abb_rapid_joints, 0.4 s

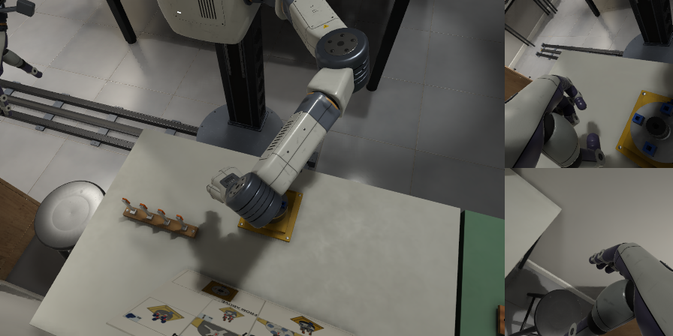R joints 96 58 -69 112 -107 91 -129, 541 -253 290, 0 0 -100, 100 0 0, 96, tips 15 -12 123, 21 106 124, 4 106 125, -13 107 122, -28 104 102. L joints 99 39 -108 59 137 -95 -108, 579 272 134, -1 1 -100, 58 82 0, 21, tips 17 -23 107, 17 -75 108, 6 -44 74, -10 -40 66, -21 -39 60. Torso joints 628. Camera 850 448 834, -44 -21 -87, -32 94 -7
T_ROB_R: MoveAbsJ [96.2,58.4,-68.8,112.4,-106.5,90.7,-129.1], vmax, fine, tool0;
T_ROB_R: g_MoveTo 96.0;
T_ROB_R: Set_thumb [14.9,-12.0,123.1];
T_ROB_R: Set_index [21.1,105.6,124.2];
T_ROB_R: Set_middle [3.9,106.3,125.3];
T_ROB_R: Set_ring [-12.5,106.7,121.6];
T_ROB_R: Set_little [-28.1,104.4,102.2];
T_ROB_L: MoveAbsJ [98.6,39.3,-107.7,58.8,137.1,-95.2,-108.0], vmax, fine, tool0;
T_ROB_L: g_MoveTo 21.1;
T_ROB_L: Set_thumb [16.8,-23.1,106.8];
T_ROB_L: Set_index [16.6,-74.5,107.7];
T_ROB_L: Set_middle [6.3,-43.9,74.1];
T_ROB_L: Set_ring [-10.0,-40.4,66.1];
T_ROB_L: Set_little [-21.1,-39.2,59.7];
Set_torso [628.0];

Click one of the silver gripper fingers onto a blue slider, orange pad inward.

T_ROB_R: MoveAbsJ [96.3,58.3,-68.8,112.3,-106.4,90.8,-129.1], vmax, fine, tool0;
T_ROB_L: MoveAbsJ [101.5,45.3,-109.5,71.6,137.7,-70.0,-76.9], vmax, fine, tool0;
T_ROB_L: g_MoveTo 17.9;
T_ROB_L: Set_thumb [16.8,-23.1,105.7];
T_ROB_L: Set_index [16.8,-71.0,107.1];
T_ROB_L: Set_middle [6.3,-42.8,74.1];
T_ROB_L: Set_ring [-10.1,-40.1,65.5];
T_ROB_L: Set_little [-21.2,-38.2,59.6];
Set_torso [627.1];
